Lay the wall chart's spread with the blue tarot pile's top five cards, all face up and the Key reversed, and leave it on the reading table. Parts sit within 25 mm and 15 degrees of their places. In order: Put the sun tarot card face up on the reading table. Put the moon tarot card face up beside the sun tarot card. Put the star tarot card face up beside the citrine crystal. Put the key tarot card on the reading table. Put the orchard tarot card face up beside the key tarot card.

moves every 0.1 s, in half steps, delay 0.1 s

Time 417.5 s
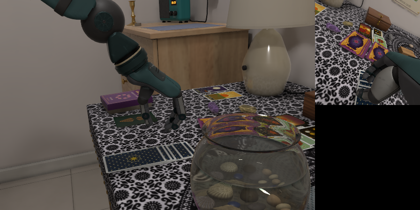C519 R492556389487597520599515493026t515526624i521567626m504568625e398452359

B488500500
hold
hold
hold
hold
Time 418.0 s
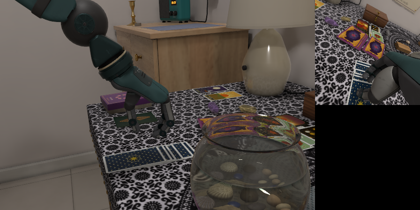C519 R489556386487597520599515493026t515526624i521567626m504568625e396452356

R509510505
R519522508
R521532510
R516534509
R510528503
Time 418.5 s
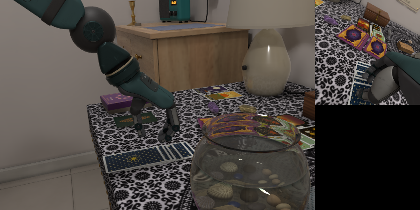C519 R492561387486597520599515493026t515526624i521567626m504568625e401457358

R504522501
R502514501
R499508502
R490502497
R482500493
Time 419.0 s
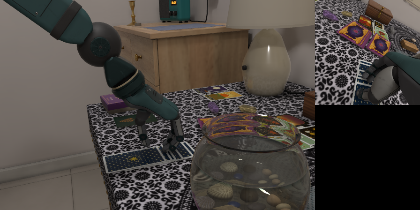C519 R493565388487597520599515493026t515526624i521567626m504567625e402458358

R481500494
R485500496
R487500497
R487500497
R487502497
